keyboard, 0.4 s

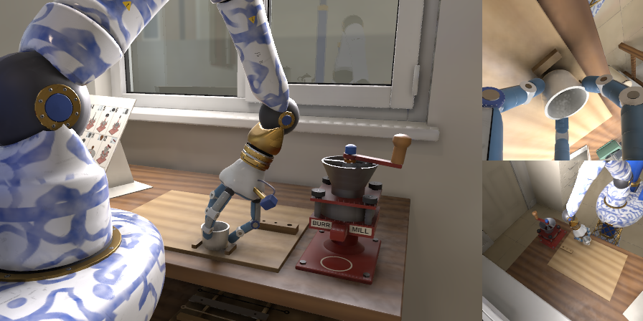R -44 309 728, -45 89 -1, -89 -45 -2, 52, tips 0 -32 146, 31 16 146, -31 17 146. Camera 352, 0 23 97, 100 0 0

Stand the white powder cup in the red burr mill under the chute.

> d1 r4 s3 x16 thumb 0 2 -1 index -4 -2 -2 middle 3 -2 -2
